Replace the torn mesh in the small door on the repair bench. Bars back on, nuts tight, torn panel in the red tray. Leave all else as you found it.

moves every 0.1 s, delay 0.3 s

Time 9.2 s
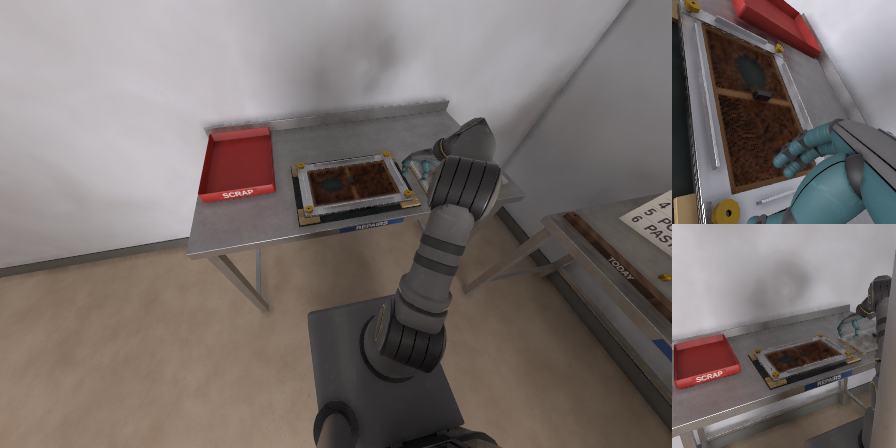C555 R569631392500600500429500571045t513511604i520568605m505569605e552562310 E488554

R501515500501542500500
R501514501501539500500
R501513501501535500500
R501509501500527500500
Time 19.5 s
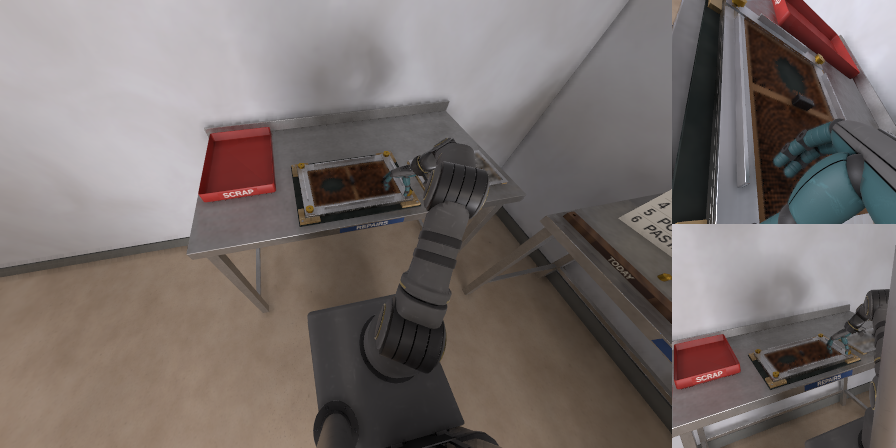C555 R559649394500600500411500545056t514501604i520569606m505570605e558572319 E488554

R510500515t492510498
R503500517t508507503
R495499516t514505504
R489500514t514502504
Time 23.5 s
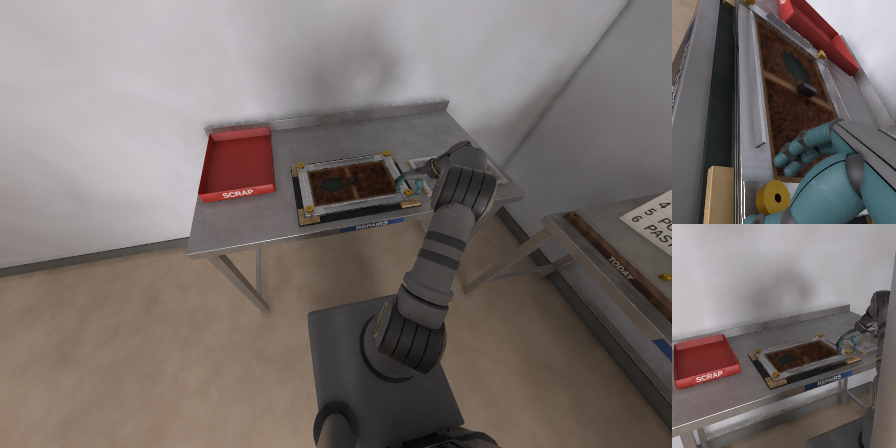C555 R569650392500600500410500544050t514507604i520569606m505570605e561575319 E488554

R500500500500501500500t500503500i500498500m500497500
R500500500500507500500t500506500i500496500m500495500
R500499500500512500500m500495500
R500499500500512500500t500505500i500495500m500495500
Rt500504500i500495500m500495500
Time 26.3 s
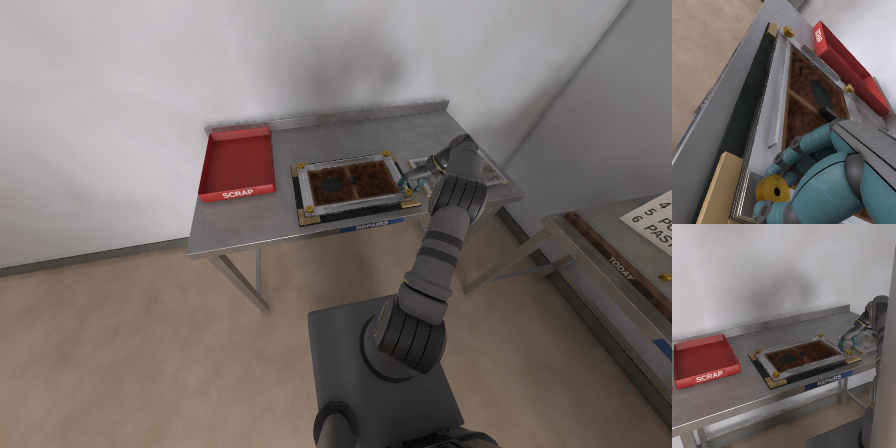C555 R570649392499600500401500516020t514522604i521553606m505555605e563583323 E488554

R500500499500529500500t500498500i500502500m500502500
Rt500497500i500503500m500502500
Rt500492500i500512499m500508499
Rt499488500i499516499m500514499
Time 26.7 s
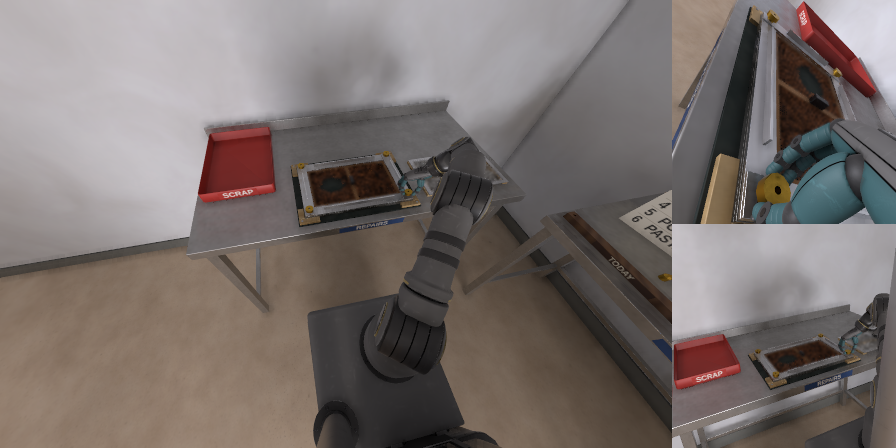C555 R570650392499600500408500539024t514520604i521555606m506558606e562577320 E488554

Rt499491500i499512499m499511499
Ri499505500m500505500
hold
R499500501
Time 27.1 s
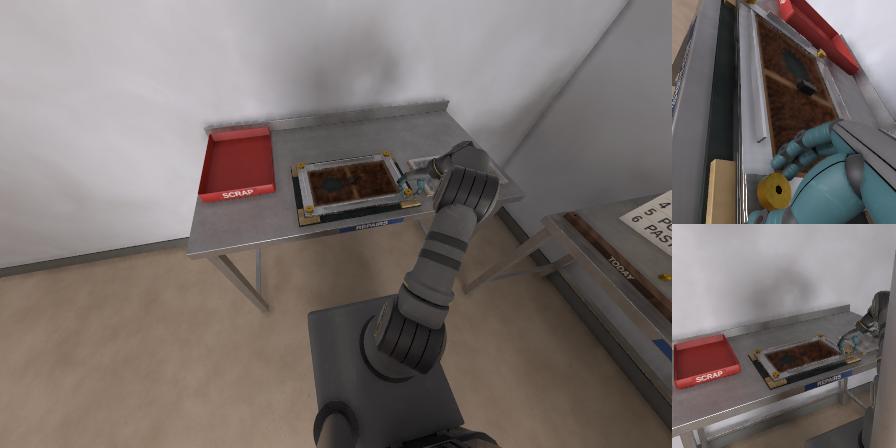C555 R570650392499600500410500544047t513510604i521569605m506570605e562575318 E488554

R494499506
R489499512
R487499517
R487499519
R487500517
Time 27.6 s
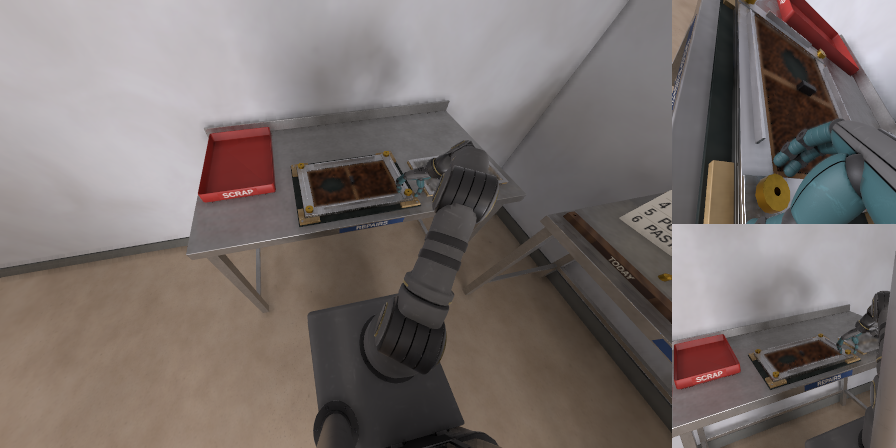C555 R569649394499600500410499544049t513509604i520570606m506570605e561576319 E488554

R484500514t499504500
R481500507t500508500
R480500500t502510501
R484500491
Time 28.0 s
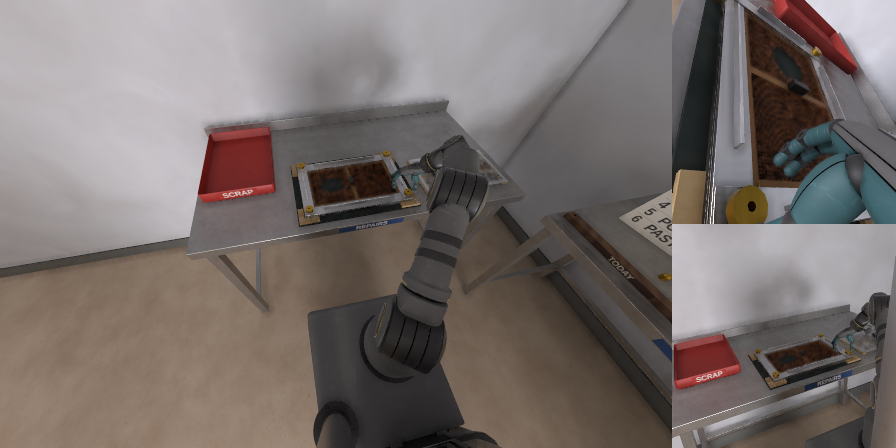C555 R565649399500600500410500544055t511502604i520570606m506570605e560579322 E488554

R490500486t505504501
R498499483t504501500
R505499483t502499500
R512499487t501497500
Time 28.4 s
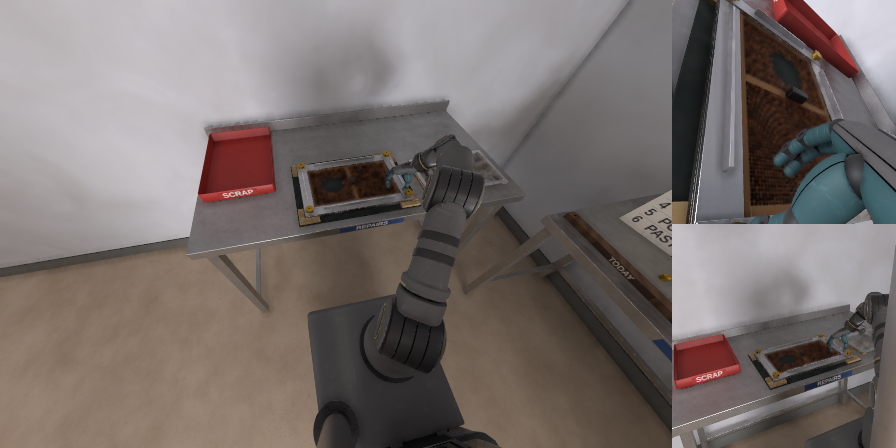C555 R559649398500600500410500544044t512513605i520570606m506570605e558576321 E488554

R518500491t500495500
R526501495t498494500
R531501497t496494500
R525501499t494496500
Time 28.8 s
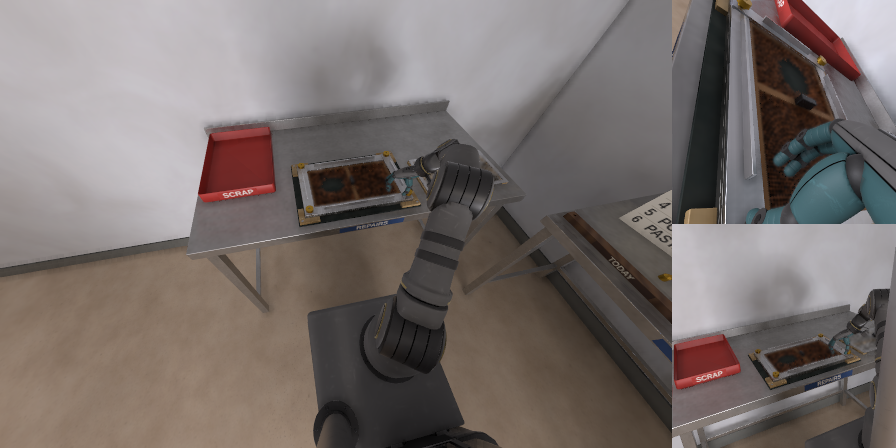C555 R562649393499600500410499544043t517514605i520570606m506570605e559572318 E488554

hold
Rt499500500
hold
hold
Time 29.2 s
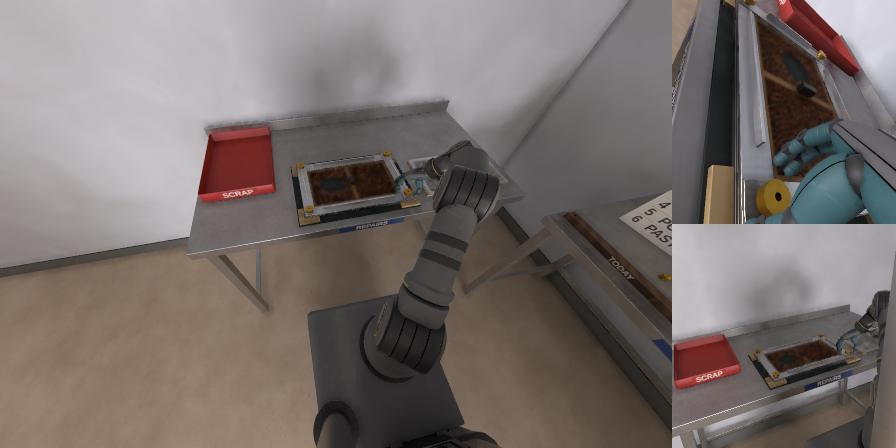C555 R569650392499600500410499544049t512508605i520570606m506570605e562575318 E488554

R500499500500507500500t501504500i500495500m500495500e494493498
R500499500500513500500
R500499500500513500500t500504500i500495500m500495500
Rt500504500i500495500m500495500
Rt500504500i500494500m500495500
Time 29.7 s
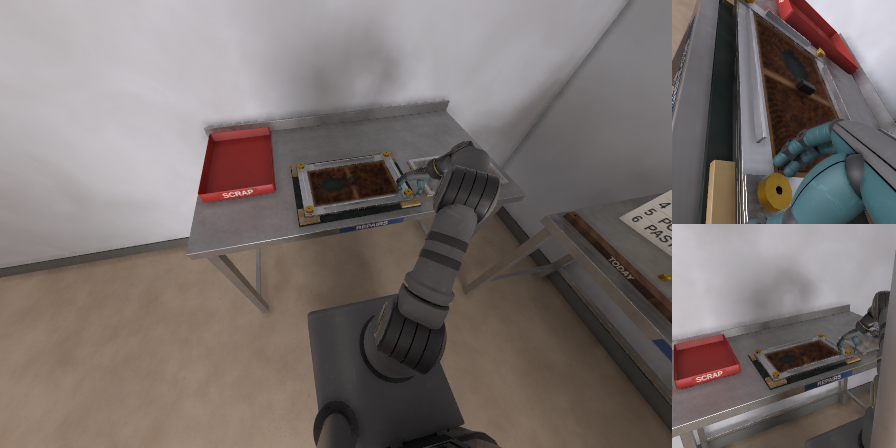C555 R570650392499600500413499549044t513510605i520566606m506567605e561574318 E488554

Rt500504500i500494500m500495500
R500500500t500504500i500494500m500495500
Rt500505500i500494500m500495500
Rt500505500i500494500m500495500
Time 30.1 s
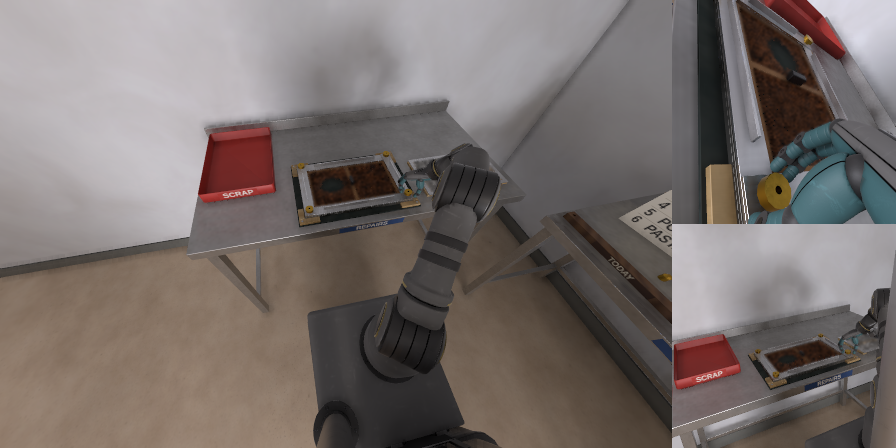C555 R570650392499600500416499555034t513515605i520560606m506561605e560572317 E488554

Rt500505500i500494500m500495500
Rt500505500i500499500m499500500
Rt500503500m500501500
Rt500505499i499496499m500497499
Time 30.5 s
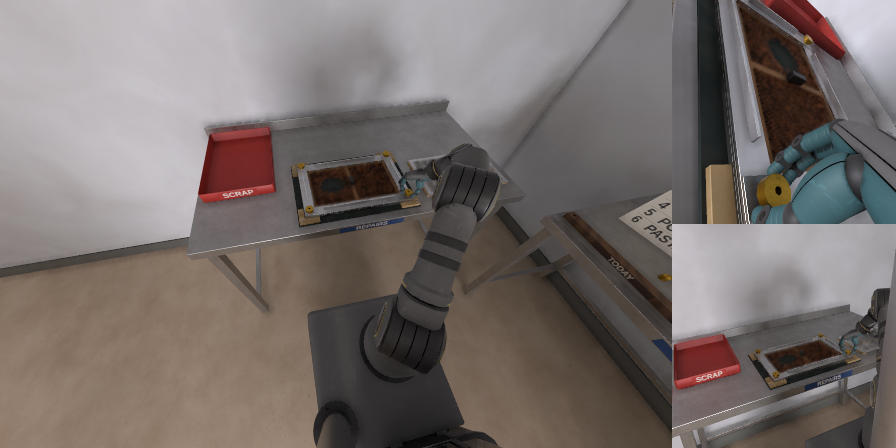C555 R570650392499600500416499555023t513519605i520555606m506556606e560572317 E488554

R500500500500496500500t500509498i499492498m500493498
R500500501500477500500
R501500501500459499500t501509498i499492498
R501498500500460500500
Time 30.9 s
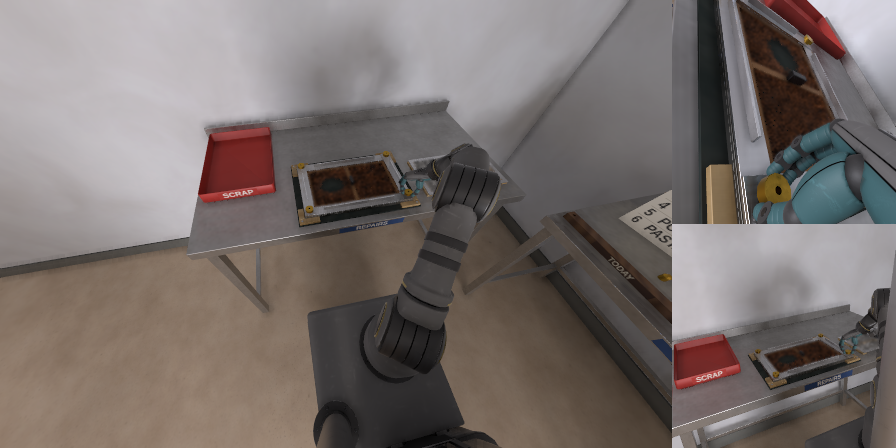C555 R570650392499600500416499554021t513521605i520554606m506556606e560572317 E488554

R501496500t501511497m500494498
R501496500500490500500t501512497i498492498
Rt501513496m499493497
Rt501511497m499493498
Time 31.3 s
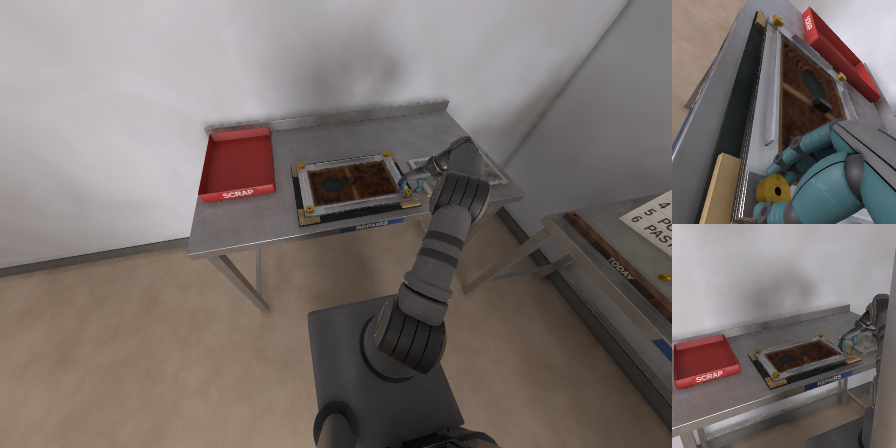C555 R570650392500600500402500519020t513522605i521553606m506555605e563583323 E488554

Rt501512497
Ri498491497
Rm500493497
R500498500
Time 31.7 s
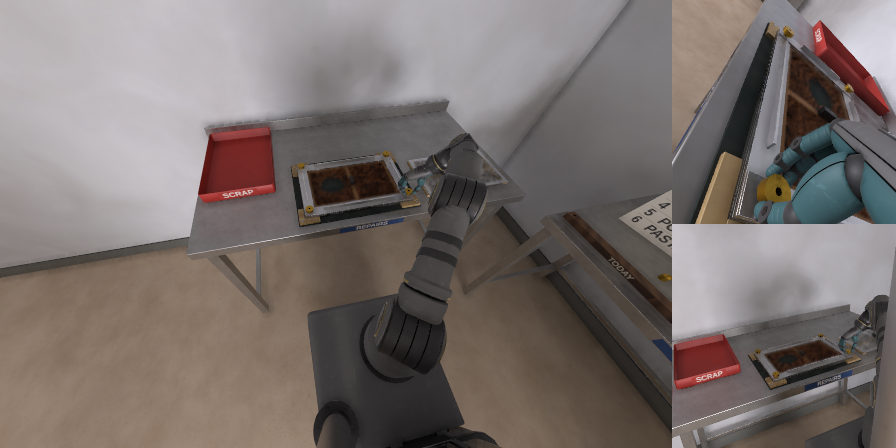C555 R570649392500600500401500517020t513522604i520553606m505555606e563583323 E488554

R500495500
R496491499500501500500
R488486497500502500500
R476484495500504500500t500511497i499493498m500494498
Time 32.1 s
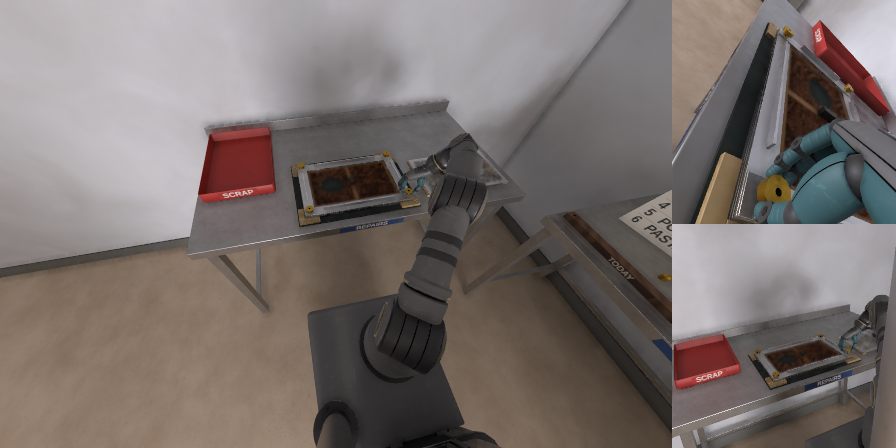C555 R570649392500600500401500517020t513522605i520553606m505555605e563583323 E488554

R462484492500505500500t500509498i500494499m500495499
R450487489500507500500
R441491486500509500500
R435495484500510500500t501511498i499494498m500495498
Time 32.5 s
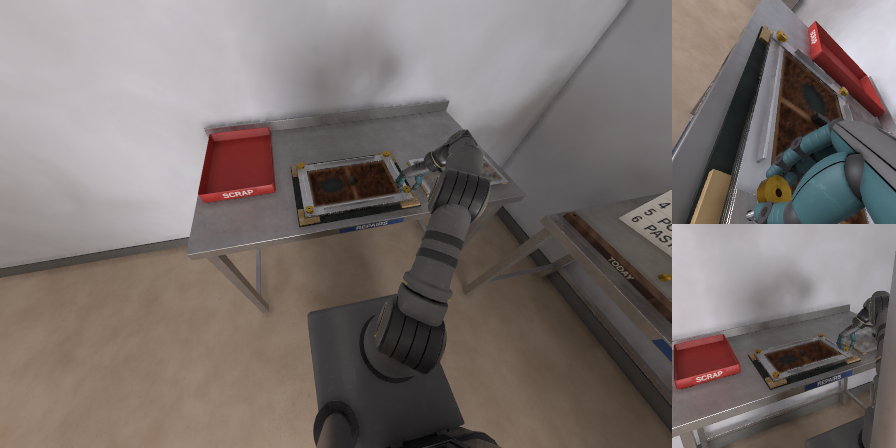C555 R564644391500600500402500520020t512521605i520552606m506555605e560576320 E488554

R432498484500510500500t502513497m500494497
R432499484500510500500t502514496i498493497
R432499484500510501500
R432499484500510501500m499494498
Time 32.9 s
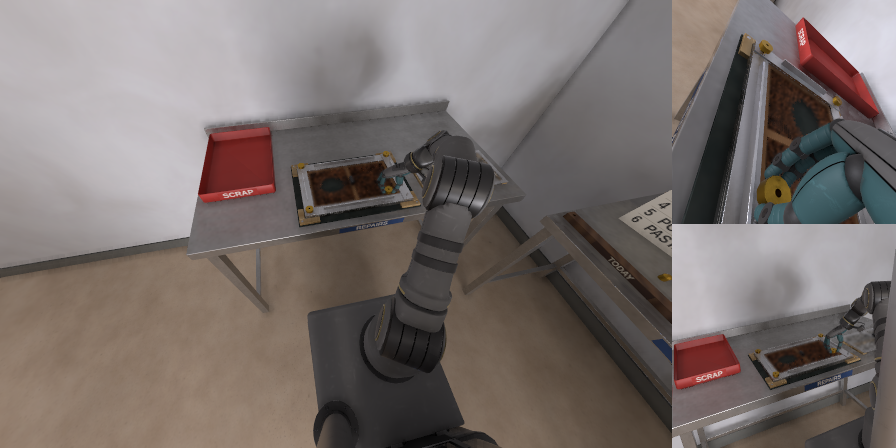C555 R544642386500600500405500530020t512521605i521552606m506555606e551564312 E488554

R432499484500510501500
R432499485500510500500
R432499485500510500500
R432499485500510500500t502511498i499494499m500494498
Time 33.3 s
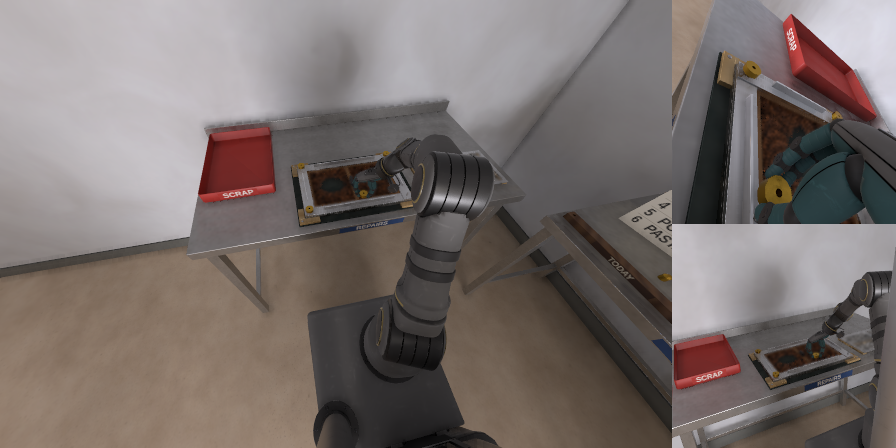C555 R522642381500600500409500541020t512521604i520552605m505555605e543557305 E488554

R432499484500510500500t502510498m500495498
R432499485500510500500t502509498i499495498
R432499485500510500500
R433501485500510501500
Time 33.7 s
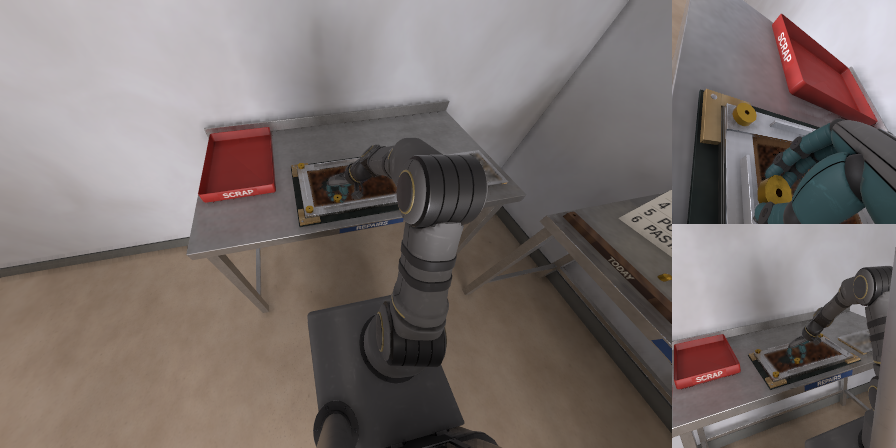C555 R500642376500600500414500551020t512521605i520552606m505555605e536554300 E488554

R434505485500510501500
R438512486500510501500
R443518487500509500500
R453524490500507500500t501511498i499494499
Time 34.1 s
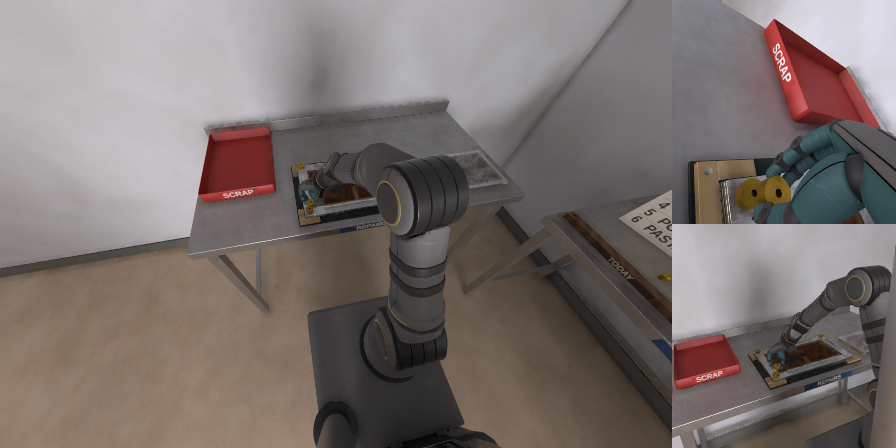C555 R478643370500600500420500560020t513521605i520552605m505554605e529553298 E488554

R464527492500506500500t501513497m500495498
R476526495t501511497
R487522497t501510498m500496499
R495516499
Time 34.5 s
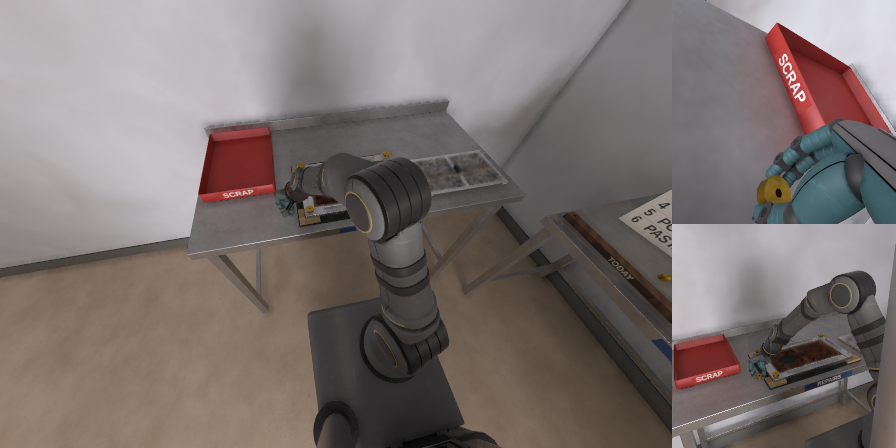C555 R461649367500600500426500567020t513521605i520552606m505555605e519557299 E488554

R499511500
R501506500m500495498
hold
hold
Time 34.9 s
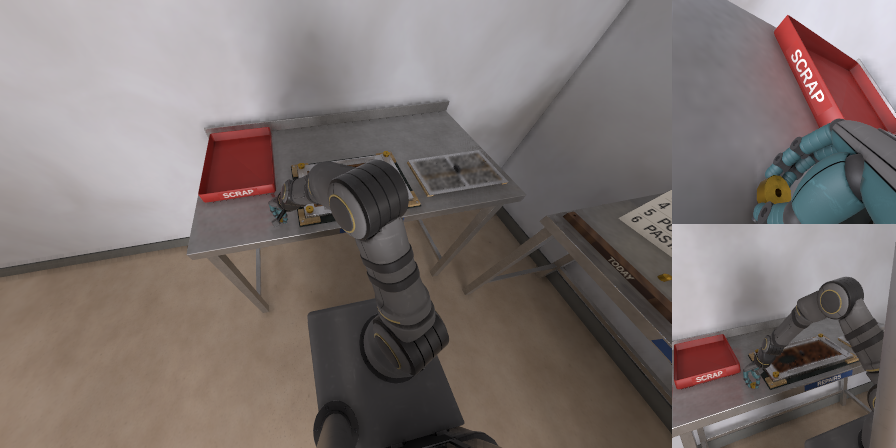C555 R458656366500600500427500569020t513521605i520552606m505555606e516559302 E488554

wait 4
R501499501
hold
hold
R501498500t500505499i499497499m500498499
Rt501500500i500499500m500499500
R501496500t500499500i500501500m500501500
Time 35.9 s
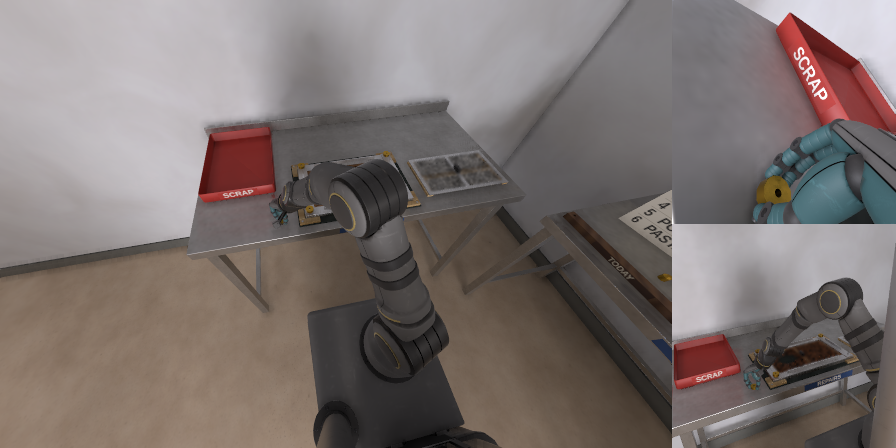C555 R458657366500600500427500569020t513521605i520552606m506555605e516560302 E488554

R501495500t500499500i500502500m500502500
R501489500t500498500i500503500m500503500
R501483500t500497500i500503500m500503500
R502476501t500493500i500511500m500508500
